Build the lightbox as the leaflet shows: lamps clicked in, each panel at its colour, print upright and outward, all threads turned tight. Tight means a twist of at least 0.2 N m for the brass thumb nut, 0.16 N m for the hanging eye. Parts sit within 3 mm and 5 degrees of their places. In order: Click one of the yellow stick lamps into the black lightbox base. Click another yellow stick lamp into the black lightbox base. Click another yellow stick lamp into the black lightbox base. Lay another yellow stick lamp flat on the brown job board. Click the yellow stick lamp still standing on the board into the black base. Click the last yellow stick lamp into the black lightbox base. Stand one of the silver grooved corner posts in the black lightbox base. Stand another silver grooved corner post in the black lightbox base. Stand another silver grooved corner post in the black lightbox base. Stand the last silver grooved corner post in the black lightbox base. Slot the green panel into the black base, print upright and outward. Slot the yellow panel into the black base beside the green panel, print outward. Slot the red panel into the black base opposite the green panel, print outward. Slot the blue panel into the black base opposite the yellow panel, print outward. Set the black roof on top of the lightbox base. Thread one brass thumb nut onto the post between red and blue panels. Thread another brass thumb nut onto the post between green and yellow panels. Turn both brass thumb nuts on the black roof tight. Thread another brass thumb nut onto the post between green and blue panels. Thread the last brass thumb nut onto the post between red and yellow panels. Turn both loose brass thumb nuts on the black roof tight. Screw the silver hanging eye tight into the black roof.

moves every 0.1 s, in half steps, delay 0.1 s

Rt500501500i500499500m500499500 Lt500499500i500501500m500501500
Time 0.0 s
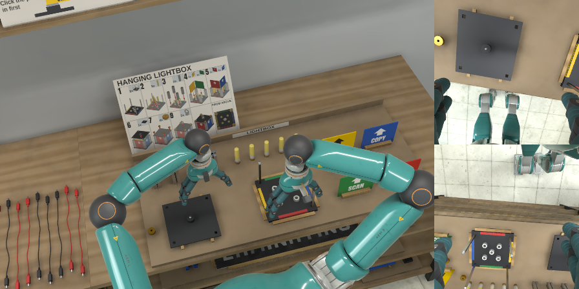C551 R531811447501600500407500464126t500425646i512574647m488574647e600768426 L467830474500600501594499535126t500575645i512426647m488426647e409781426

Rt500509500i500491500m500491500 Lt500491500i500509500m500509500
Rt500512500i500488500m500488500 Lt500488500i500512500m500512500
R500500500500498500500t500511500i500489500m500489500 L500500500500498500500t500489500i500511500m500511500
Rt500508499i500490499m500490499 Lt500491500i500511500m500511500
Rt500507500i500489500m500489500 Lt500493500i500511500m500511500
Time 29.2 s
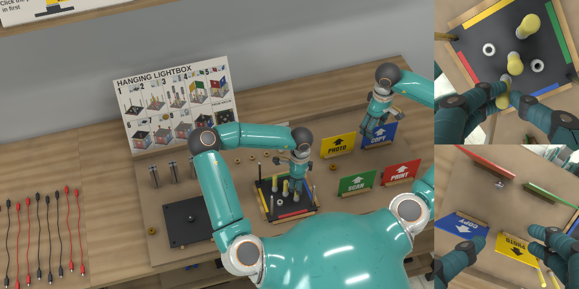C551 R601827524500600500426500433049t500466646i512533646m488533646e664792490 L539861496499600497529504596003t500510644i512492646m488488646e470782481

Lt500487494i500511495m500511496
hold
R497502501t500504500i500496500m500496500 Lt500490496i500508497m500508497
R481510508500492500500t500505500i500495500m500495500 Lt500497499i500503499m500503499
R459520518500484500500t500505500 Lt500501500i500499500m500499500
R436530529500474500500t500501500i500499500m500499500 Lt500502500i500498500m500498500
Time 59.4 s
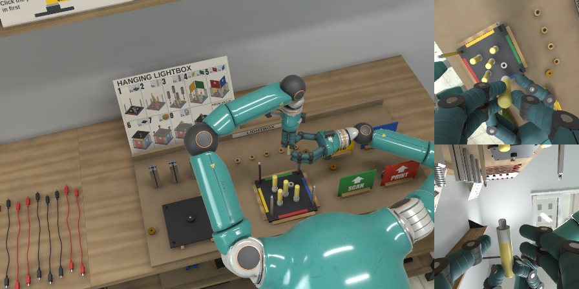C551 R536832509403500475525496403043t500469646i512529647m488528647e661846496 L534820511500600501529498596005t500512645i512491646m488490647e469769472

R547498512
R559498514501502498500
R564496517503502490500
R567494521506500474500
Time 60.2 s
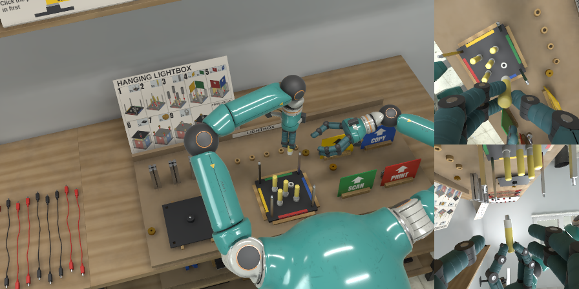C551 R560831516408532477523497403050t500466646i512533647m488533647e674821486 L534820511500600501529498596005t500512645i512491646m488490647e469769472

R557494522512500444500
R555496521512500444500
R554496523513500443500
R552498522514500445500
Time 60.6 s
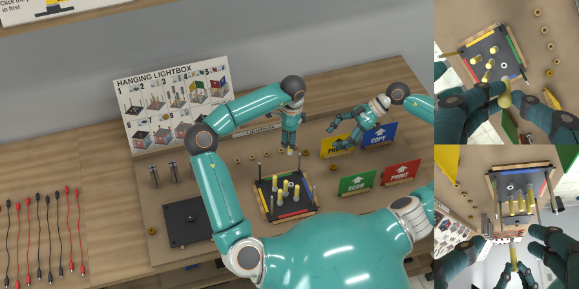C551 R573831521429568482522497402050t500466646i512533647m488533647e670812489 L534820511500600501529498596005t500512645i512491646m488490647e469769472

R552498522514500445500
R551500519513500443500
R551500519513500443500
R550500521514500445500
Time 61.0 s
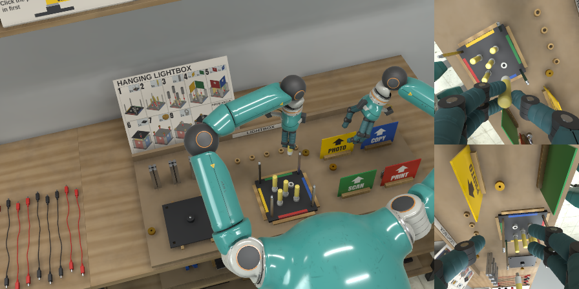C551 R585831526463592491520498402050t500466646i512533647m488533647e664808496 L534820511500600501529499596005t500512645i512491646m488490647e469769472

R547502519513498447500e467474524
R537502515511498455500e475470515
R527500509508498467500e480474509
R511502504
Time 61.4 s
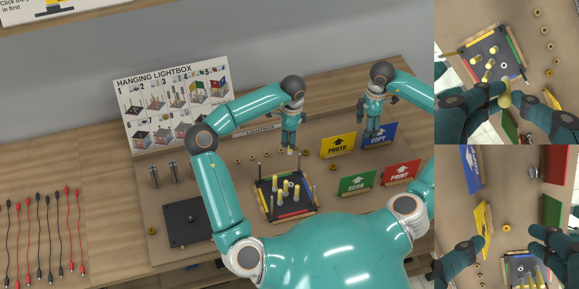C551 R596831530497600499520500402050t500466646i512533647m488533647e658803500 L534820511500600501529498596005t500512645i512491646m488490647e469769472

R503502502500500496500
hold
hold
R498500499 L500496500500492500500
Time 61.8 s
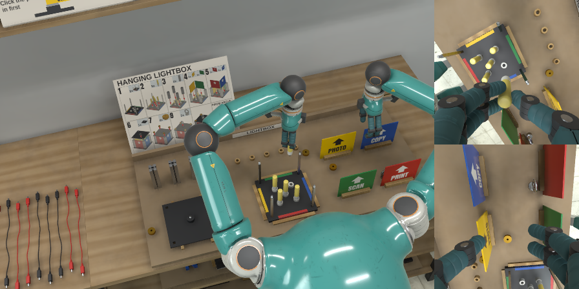C551 R597832531501600500520500402050t500466646i512533647m488533647e658803500 L534820511500600501530498596005t500512645i512491646m488490647e469769472

L500498500498480499500
L501520498498460499500
L502546497498442499500e492516509
L502558497498432499500e490522513
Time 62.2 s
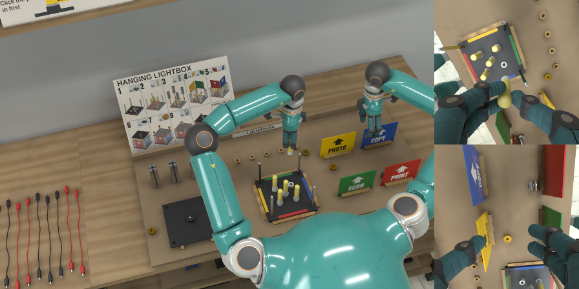C551 R597831531501600500520500402050t500466646i512533647m488533647e658803500 L534823511501600501508499600005t500512645i512491646m488490647e469769472

L501562498498430499500i500508497m500510496e495514509
L502562497498428499500t500488495i500509496m500511495
L503562495498428499500t500487494i500510496m500513494
L502562497498428499500t500486494
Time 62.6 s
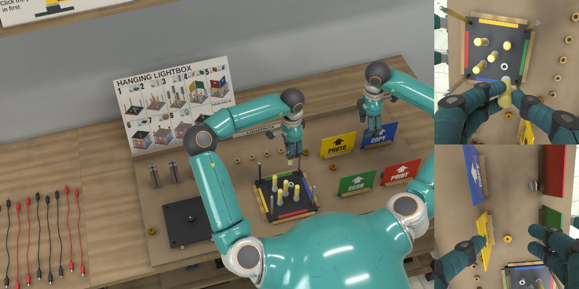C551 R597831531501600500520500402050t500466646i512533647m488533647e658803500 L534837510502600500457501590004t500512645i512492646m488490647e468772474

L501562498498430499500
L502560497498432499500
L502556497497436501500
L501542498498450499500e511498504
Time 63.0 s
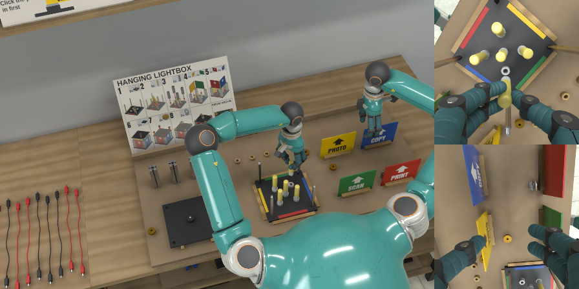C551 R597832531501600500520500402050t500466646i512533647m488533647e658803500 L535850509502600499418503557004t500512645i512492646m488490646e470773475

L501530498498466499500
L501514498498482499500
L500506500
hold
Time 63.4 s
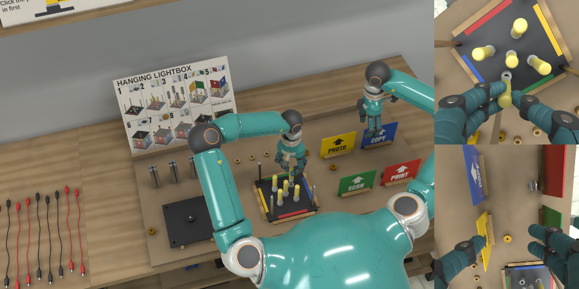C551 R597832531501600500520500402050t500466646i512533647m488533647e658803500 L535855509503600498407504538004t500512645i512492646m488490646e471773476

hold
L501500498503500502500
L502504497506500501500
L501512498
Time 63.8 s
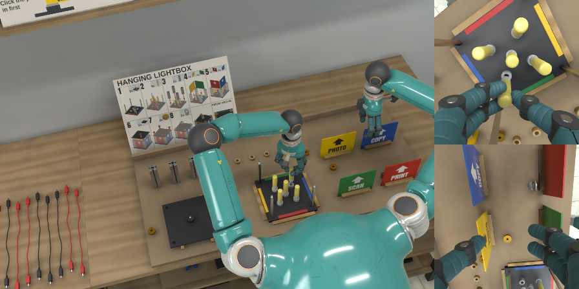C551 R597832531501600500520500402050t500466646i512533647m488533647e658803500 L535856509502600500407502538004t500512645i512492646m488490646e471772475

L498518499
L498520499
L500518500
L500518500
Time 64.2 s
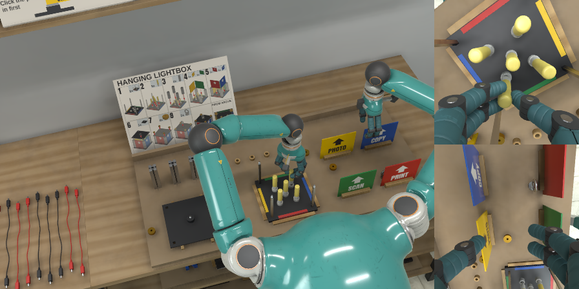C551 R597832531501600500520500402050t500466646i512533647m488533647e658803500 L535859509503600501407502538004t500512645i512492646m488490646e472774476

L500518500
L500518500
L498520499
L498520499
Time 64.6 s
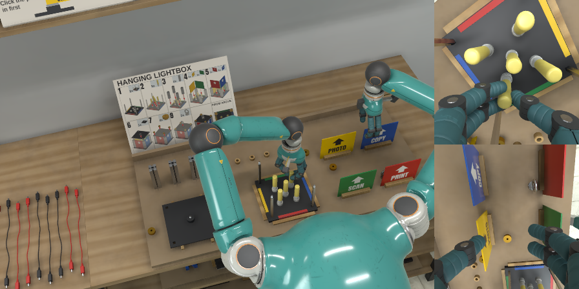C551 R597831530501600500520500402050t500466646i512533647m488533647e658802500 L535861509503600501407502538003t500512645i512492646m488490646e472774477

Lt500486494i500509496m500511496
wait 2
L499510497
L499504497
L501500498
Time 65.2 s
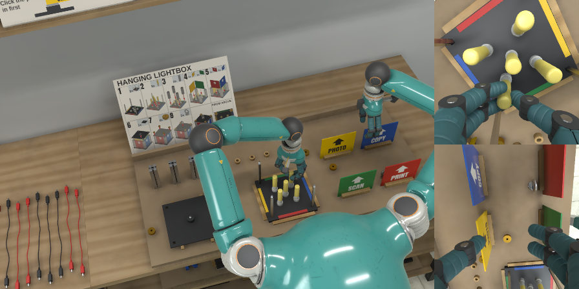C551 R597832531501600500520500402050t500466646i512533647m488533647e658803500 L535862509503600501407502538003t500511645i512492646m488490646e472774477

L501494498
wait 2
Lt500490495i500507497m500509496
L501496498500498500500t500496499i500503499m500503499
Lt500501500i500499500m500499500
